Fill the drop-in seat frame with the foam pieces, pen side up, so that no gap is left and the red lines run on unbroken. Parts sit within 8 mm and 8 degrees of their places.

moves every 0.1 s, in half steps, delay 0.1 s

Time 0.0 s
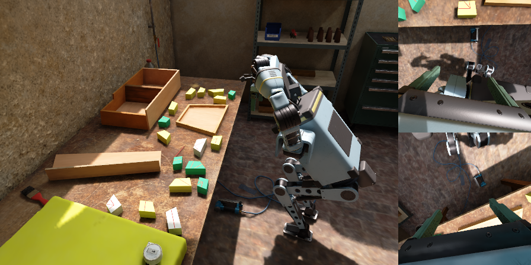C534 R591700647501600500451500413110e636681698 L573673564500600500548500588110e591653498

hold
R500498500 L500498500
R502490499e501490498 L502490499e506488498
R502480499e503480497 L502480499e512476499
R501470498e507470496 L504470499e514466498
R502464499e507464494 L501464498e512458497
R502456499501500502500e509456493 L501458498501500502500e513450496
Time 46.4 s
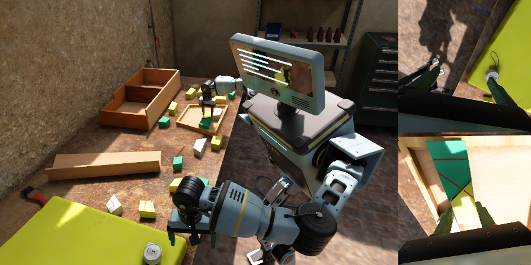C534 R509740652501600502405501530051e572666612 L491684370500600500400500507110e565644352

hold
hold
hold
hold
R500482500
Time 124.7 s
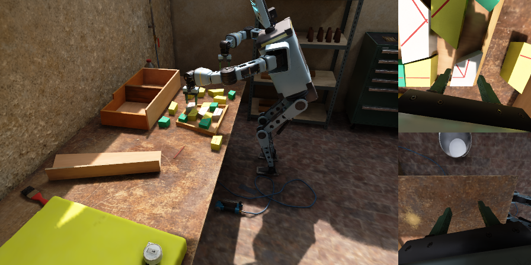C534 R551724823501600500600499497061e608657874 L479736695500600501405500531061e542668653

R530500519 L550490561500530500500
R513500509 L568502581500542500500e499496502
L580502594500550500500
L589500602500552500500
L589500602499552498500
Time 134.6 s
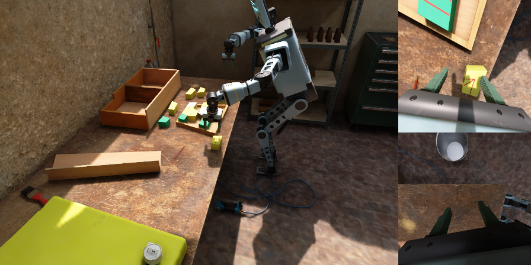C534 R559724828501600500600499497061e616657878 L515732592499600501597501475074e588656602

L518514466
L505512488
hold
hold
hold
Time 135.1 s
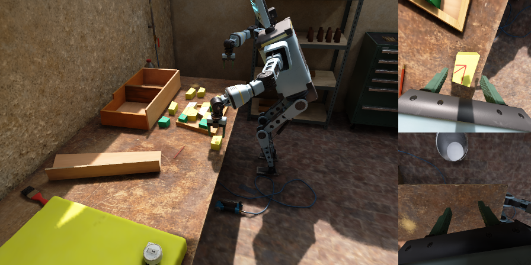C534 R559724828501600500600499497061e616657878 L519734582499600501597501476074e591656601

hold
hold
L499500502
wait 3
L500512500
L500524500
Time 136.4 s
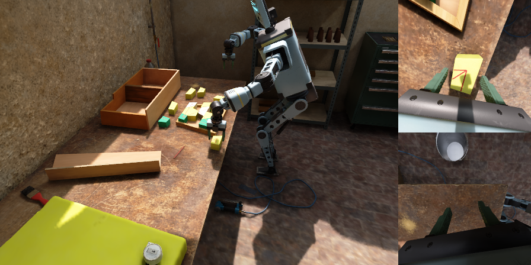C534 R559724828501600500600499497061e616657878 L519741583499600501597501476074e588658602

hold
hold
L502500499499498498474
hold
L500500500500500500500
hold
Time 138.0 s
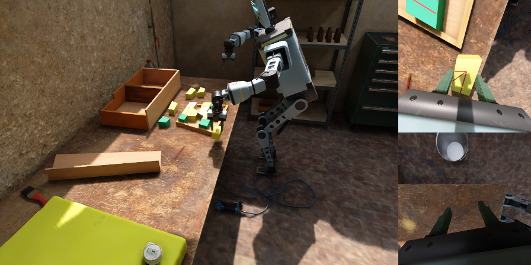C534 R559724828501600500600499497061e616657878 L521728596499600500597501476049e595654600

L516478626
L517494628
L517500628
L517500628
L516500626
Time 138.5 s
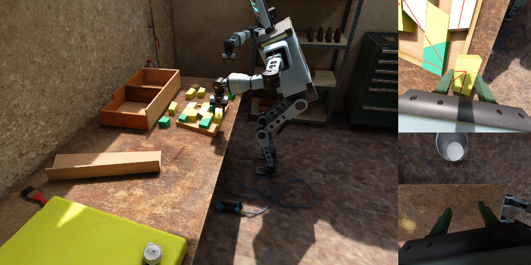C534 R559724828501600500600499497061e616657878 L526724629499600500597501476049e596653600

L517502628
L516502626e442514522
L516500626502502499500e435508528
L514498625e427506537
L518500624e422514547
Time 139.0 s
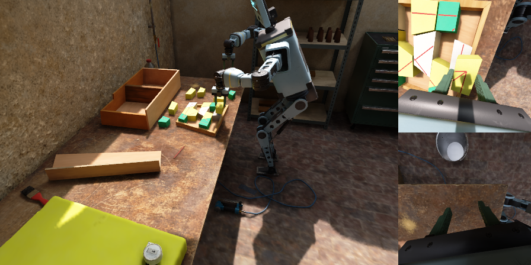C534 R559724828501600500600499497061e616657878 L530724660499600501597501475049e583656605

L515500612
L512500596
L509500564
L505500532
L501500512
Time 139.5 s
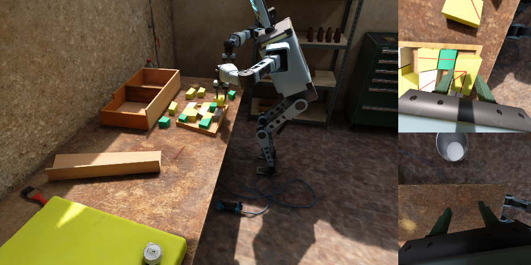C534 R559724828501600500600499497061e616657878 L533724687500600501597500475049e566660617

hold
hold
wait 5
L500508500
L500518500498500499500
L501528502
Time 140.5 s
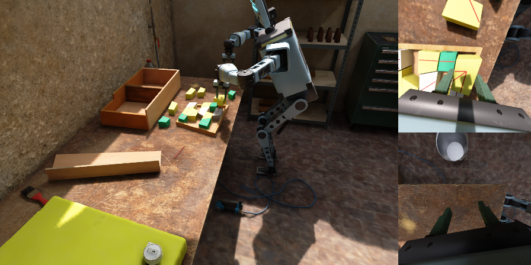C534 R559724828501600500600499497061e616657878 L534725688500600501597500475049e565660617

L500530500
L499530496500502500500
L496526495
L497524497500502500500
L498522499
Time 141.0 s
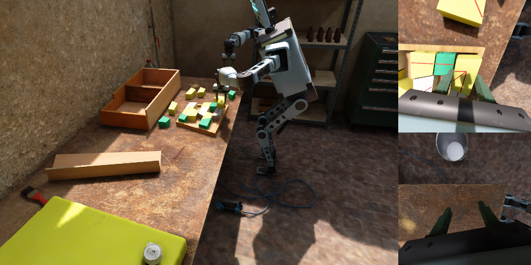C534 R559724828501600500600499497061e616657878 L533731688501600500597499474049e564663619

L500520500
L501516502
L501514502
L499514504
L499512504
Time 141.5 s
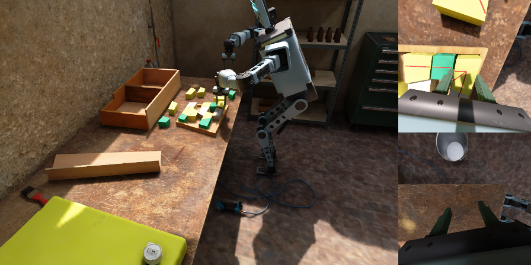C534 R559724828501600500600499497061e616657878 L533737688501600500596499473049e564665619

L501508502500500500511
hold
hold
hold
L500502500
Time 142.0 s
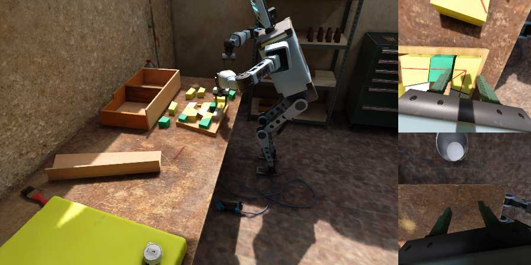C534 R559724828501600500600499497061e616657878 L533739688500600500596500473060e563666620

hold
hold
L500484500
L499470502
L493468512e491484505
L485474529500500500508
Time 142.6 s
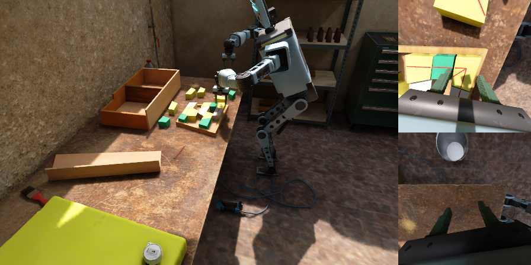C534 R559724828501600500600499497061e616657878 L533736688500600500596500474060e563665619

L472484558
L459496582
L449500601500498500500
L445500609
L444500611501498502500e444504605
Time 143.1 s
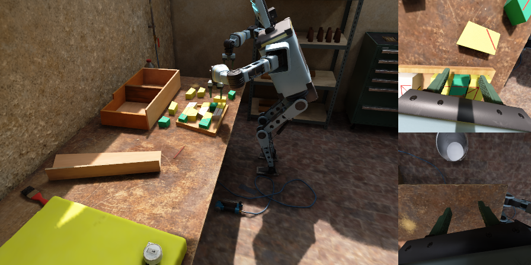C534 R559724828501600500600499497061e616657878 L525732705501600500597499474068e551666634

L444500613
L444498613
L446500611
L444500611501498502500
L445500609
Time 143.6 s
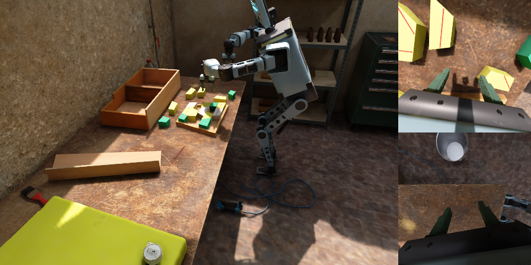C534 R559724828501600500600499497061e616657878 L508732738501600500597499475068e539668665

L451500599
L459500582501498502500
L471508554
L485514527
L493512506
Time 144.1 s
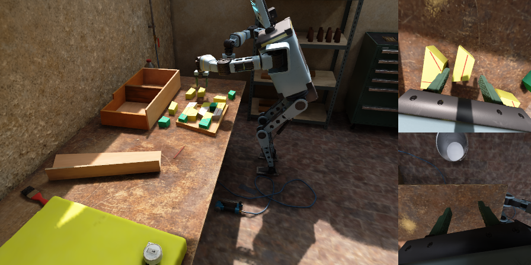C534 R559724828501600500600499497061e616657878 L498733760501600500597499477068e539669694

hold
hold
hold
L498512501
L499524502e504506507
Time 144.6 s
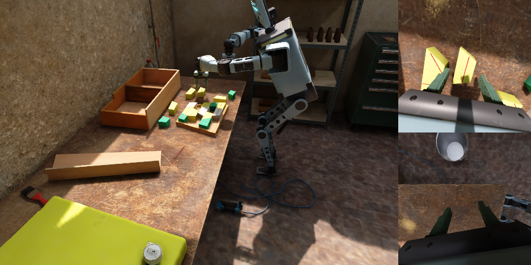C534 R559724828501600500600499497061e616657878 L498734760500600501597500477068e540669696

L499532502e505508509
L498530501
L500526500
L500518500
L500512500
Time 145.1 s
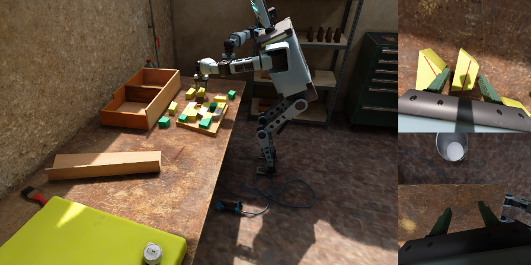C534 R559724828501600500600499497061e616657878 L498741761500600501597500477068e541672698

L500506500
hold
L500500500502500499476
hold
hold
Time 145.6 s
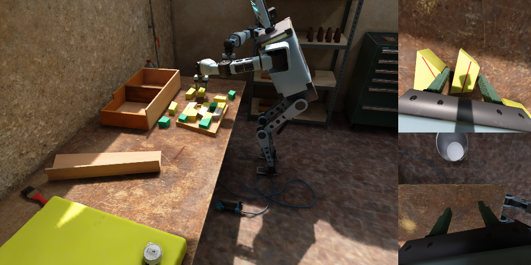C534 R559724828501600500600499497061e616657878 L498743761501600501597500477060e541673698

hold
hold
hold
hold
hold
L502484491500494500500
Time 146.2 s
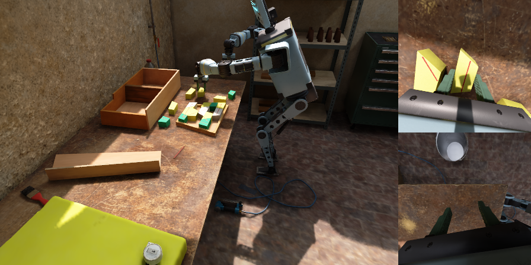C534 R559724828501600500600499497061e616657878 L498743761501600501597500477044e541673698

L504464478500484500500
L508434448500462500500
L517418419500440500500
L520428393500422500500e491464372
L524454377500410500500e504474366
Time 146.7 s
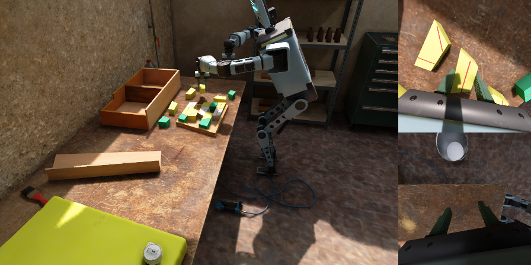C534 R559724828501600500600499497061e616657878 L500728748499600502599501510044e538668683

L524480371499404498500e518490370
L524494371499404498500e528498378
L524500371499404498500e538502384
L525502373501404498500e546498388
L525500373502404499500
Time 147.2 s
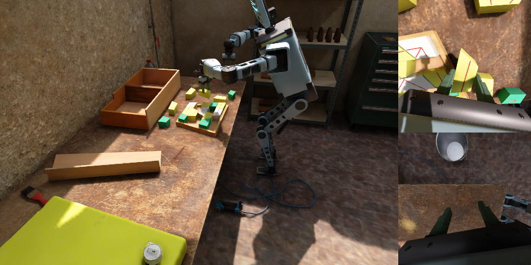C534 R559724828501600500600499497061e616657878 L506724713499600501556500583044e543665649

L525500373500406500500
L523500373499406498500
L523500373499404498500
L523500373499406498500
L523500373500406500500e578478429
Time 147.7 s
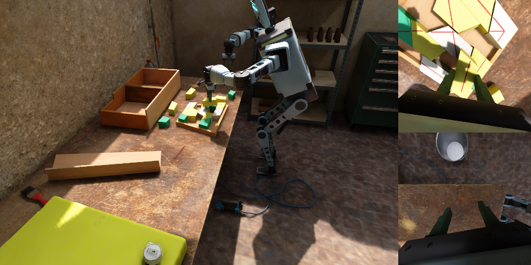C534 R559724828501600500600499497061e616657878 L512724679499600500471499596044e560663622

L523500375500406500500e578474437
L522498378500408500500
L523500388500416500500
L519500403500428500500
L511500435500452500500
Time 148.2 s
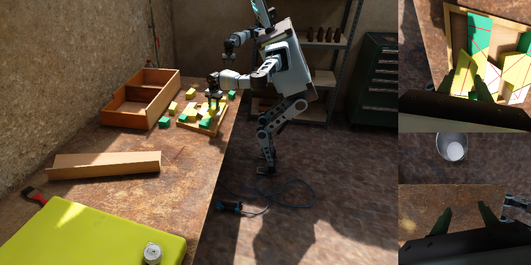C534 R559724828501600500600499497061e616657878 L518724647499600500410499544044e581658606

L505500467500474500500
L501500489
hold
L500500500
hold
L500500500500500500500
hold
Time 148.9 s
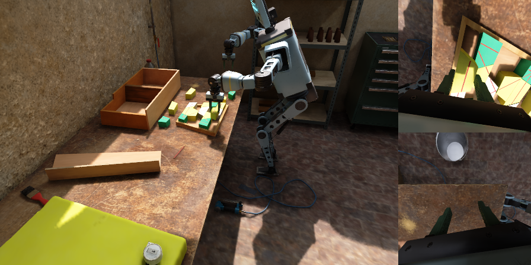C534 R559724828501600500600499497061e616657878 L519724641499600500404499527044e586656603

hold
L502510499
L502520499499500498500
L502528499
L500532500
L497530503
L493526504
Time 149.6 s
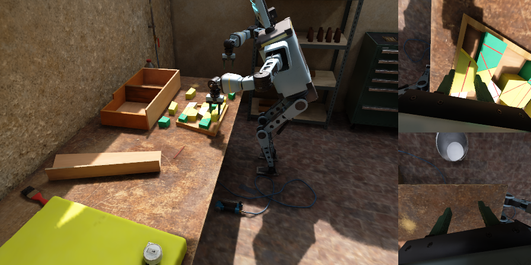C534 R559724828501600500600499497061e616657878 L520728640500600500404500527044e585657604

L494524502
L498522501
L501518502
L500516500
L501516502
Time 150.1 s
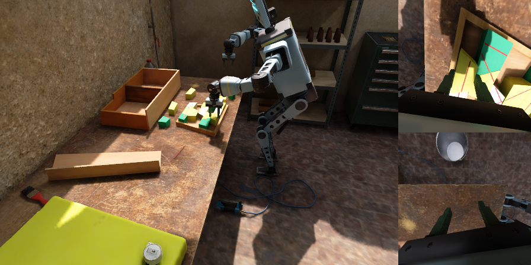C534 R559724828501600500600499497061e616657878 L519736641500600500404500527044e583659605

L503514503
L503510503
L502506501500500500510
L500504500
hold
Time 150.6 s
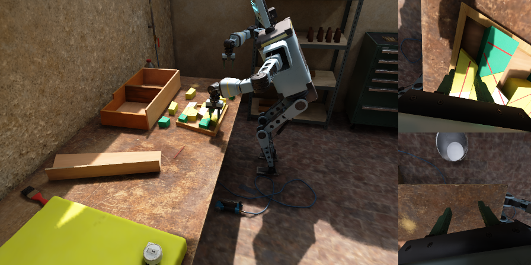C534 R559724828501600500600499497061e616657878 L519738642500600500404500527046e583660605

hold
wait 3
L500504500
L501506498
hold
hold
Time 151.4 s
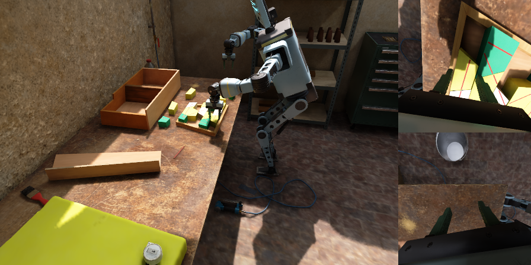C534 R559724828501600500600499497061e616657878 L519739642499600500404499527054e583660605

hold
L500488500
L501474502
L502468516500508500500
L506474538500520500516
L511486570500540500500
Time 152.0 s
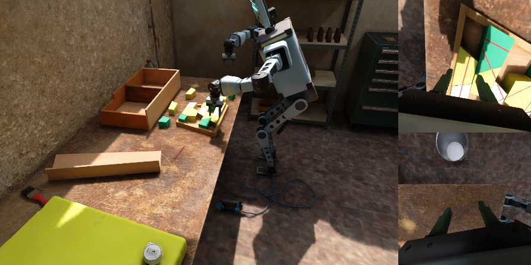C534 R559724828501600500600499497061e616657878 L520734644500600500405500531055e584659605

L517496599502556499500e464510520
L520500617502566499500e450512530
L522500623500570500500e440516539
L523500627500572500500
L523500627500570500500
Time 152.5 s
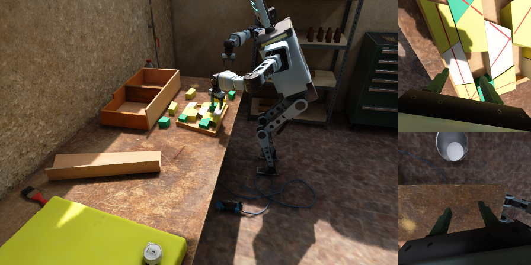C534 R559724828501600500600499497061e616657878 L525733672500600500436500577070e573662611

L521498627500570500500
L522500625499570498500e430520576
L523500627502572499500e430516586
L522500625502570499500e436514590
L523502612500564500500e446514588
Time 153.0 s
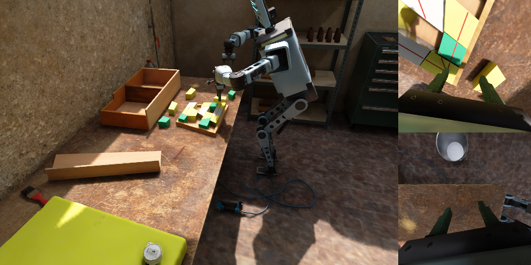C534 R559724828501600500600499497061e616657878 L531733706500600501497499600070e555668630

L516500595500554500500e458510580
L511508563500536500500e474510555
L507512533502518499500
L503510512502506499500
hold
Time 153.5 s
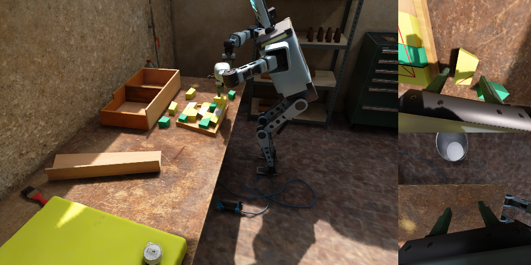C534 R559724828501600500600499497061e616657878 L534734724500600500533499595070e545671648

hold
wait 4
L500498500
hold
hold
hold
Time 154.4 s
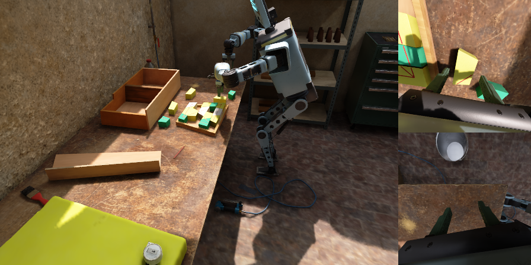C534 R559724828501600500600499497061e616657878 L534734724500600501533499595070e545671648

L500512500
L500524500498502501500
L500530500
L500530500
L500526500
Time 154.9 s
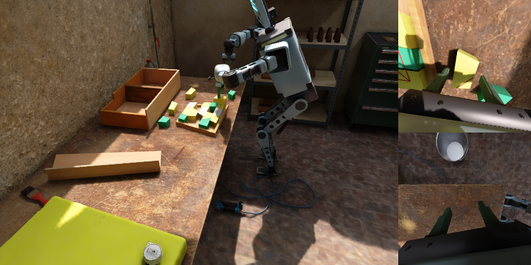C534 R559724828501600500600499497061e616657878 L534739724500600500533500594070e545673649

L500518500
L500510500
L500506500
hold
hold
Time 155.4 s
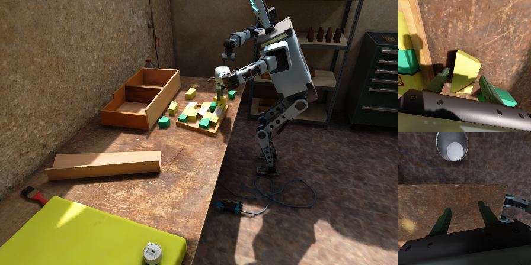C534 R559724828501600500600499497061e616657878 L534743724500600500533500594070e545675649

L500500500500500500474
hold
hold
hold
hold
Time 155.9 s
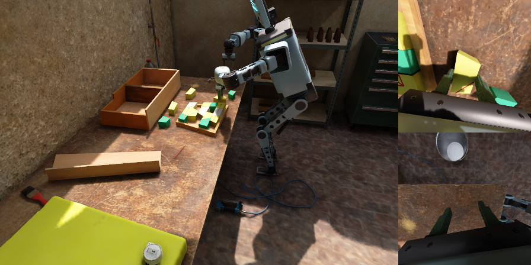C534 R559724828501600500600499497061e616657878 L534743724500600500533500594048e545675649

hold
hold
hold
L498486492500494500500
L495466481500484500500
L484438457500462500500
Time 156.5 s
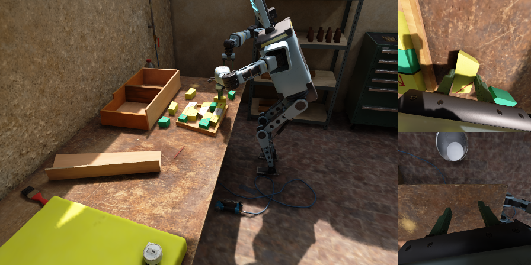C534 R559724828501600500600499497061e616657878 L534742724500600500533500594045e546675648

L475420434500438500500e520454438
L469428417500422500500e530456429
L466450408500416500500e540468427
L465476404500414500500e545484431
L462492402500412500500e547486437
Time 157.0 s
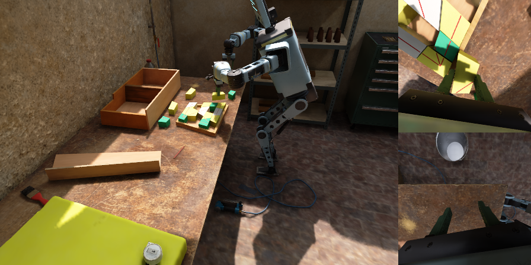C534 R559724828501600500600499497061e616657878 L528725706500600500476500597045e552665633

L465500404500412500500
L465500406500412500500
L467500412500418500500
L470500421500430500500
L479500448500452500500
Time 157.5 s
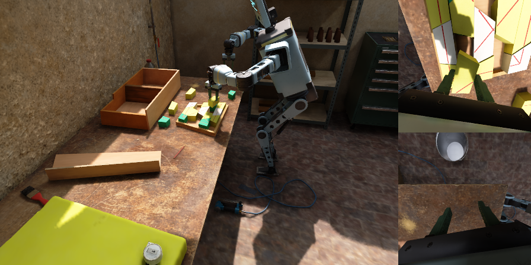C534 R559724828501600500600499497061e616657878 L519724683500600501417499556045e564663619

L491500474500474500500
L495502491
hold
L500500500
hold
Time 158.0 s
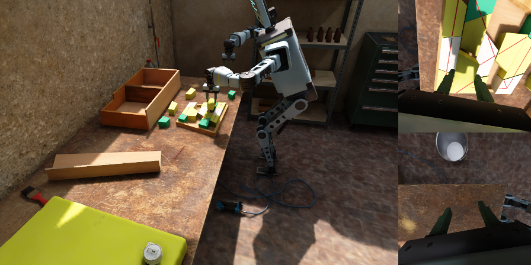C534 R559724828501600500600499497061e616657878 L515724673500600501404500527045e567662616

hold
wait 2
L498508501500498500500
L498516501
L500520500
L500520500
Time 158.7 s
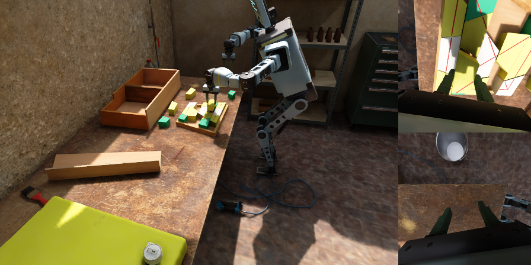C534 R559724828501600500600499497061e616657878 L515726673500600501404500527045e567663616

L500520500
L500520500
L499524502500502500500
L499530502500504500500e493504506
L500532500
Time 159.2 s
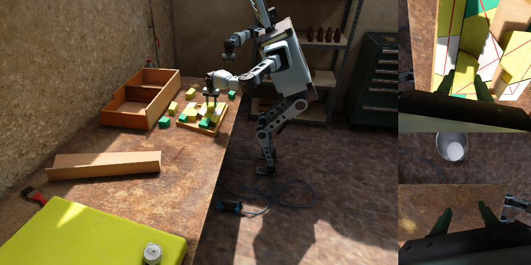C534 R559724828501600500600499497061e616657878 L515731673500600501404500527045e567665617

L500526500
L500520500
L500516500
L500512500
L500508500500500500512
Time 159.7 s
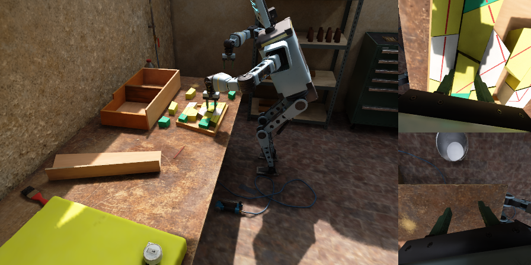C534 R559724828501600500600499497061e616657878 L515738673500600501404500528045e566666618

hold
hold
L500504500
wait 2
L500486500
L501470504500502500500
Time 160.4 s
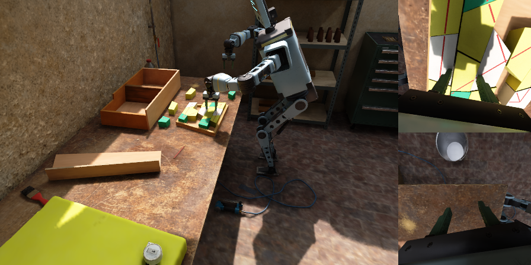C534 R559724828501600500600499497061e616657878 L515739673500600501404500528057e566666618

L506466513500516500500
L515478525500534500509
L527488544500558500500
L536496561500578500500e480500518
L542500569500590500500e475502523
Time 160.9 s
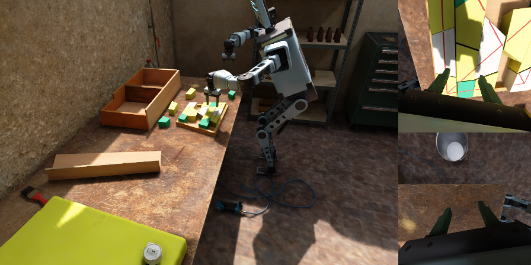C534 R559724828501600500600499497061e616657878 L518733679500600501414500551066e565665618

L542500569500592500500e473506528
L545500571500592500500e472510533
L543500571500592500500e469508538
L543500571500594500500e466506543
L543500571499594498500e465508545
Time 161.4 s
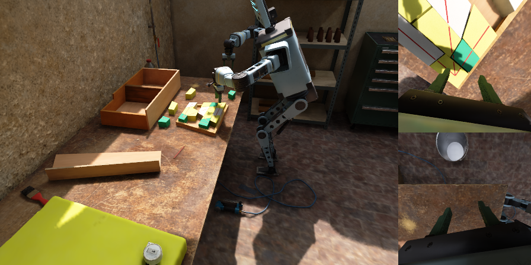C534 R559724828501600500600499497061e616657878 L529733697500600500482500598066e557667626

L545500571499594498500e466508549
L544500569500592500500e467506553
L542500569500592500500e466504557
L543502571500594500500e466506565
L543500571500594500500e469504567
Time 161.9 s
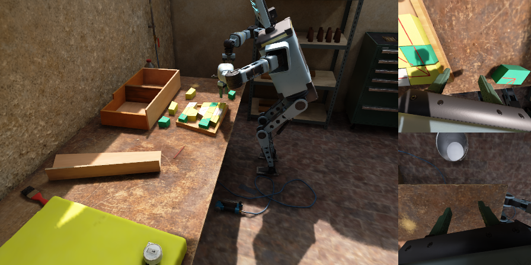C534 R559724828501600500600499497061e616657878 L541733716500600500564500577066e548669640

L543500571502594499500e472502570
L543500571499594498500e473500574
L543500571499592498500e476498579
L539500566500586500500e481498574
L535502559502578499500e487500566
